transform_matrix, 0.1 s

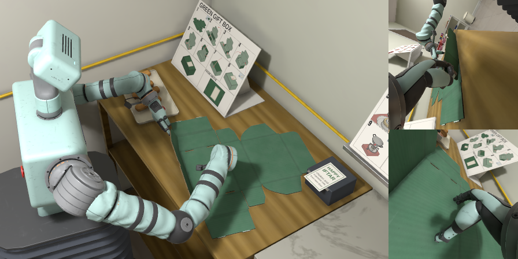R 522 12 13, 2 3 -100, 39 92 3, 81, tips 12 -11 102, 18 89 104, 3 90 105. L 405 254 31, 35 -16 -92, -20 95 -25, 0, tips 27 -66 79, 24 -92 102, 4 -34 54. Base. Camera 66 -1131 1372, 22 69 -69, 95 -32 -2
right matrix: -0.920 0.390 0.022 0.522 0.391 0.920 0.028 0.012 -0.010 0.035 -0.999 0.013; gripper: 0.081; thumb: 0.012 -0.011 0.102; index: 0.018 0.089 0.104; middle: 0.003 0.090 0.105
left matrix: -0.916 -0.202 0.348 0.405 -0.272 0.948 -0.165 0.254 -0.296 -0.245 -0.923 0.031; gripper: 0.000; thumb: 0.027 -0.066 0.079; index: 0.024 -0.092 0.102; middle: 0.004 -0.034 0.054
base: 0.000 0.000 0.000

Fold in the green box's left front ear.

right matrix: -0.925 0.381 0.002 0.521 0.381 0.925 0.010 0.011 0.002 0.010 -1.000 -0.003; gripper: 0.073; thumb: 0.010 -0.005 0.103; middle: 0.006 0.080 0.108
left matrix: -0.942 -0.207 0.263 0.438 -0.259 0.948 -0.183 0.241 -0.212 -0.241 -0.947 0.039; index: 0.024 -0.091 0.103
